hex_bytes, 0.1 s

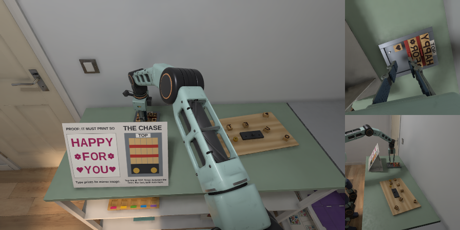R -157 682 641, -3 100 4, 8 -4 100, 37. Base. Camera 1567, 0 71 71, 100 0 0

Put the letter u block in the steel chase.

6B382E7E77FE7F990EB6C800800800
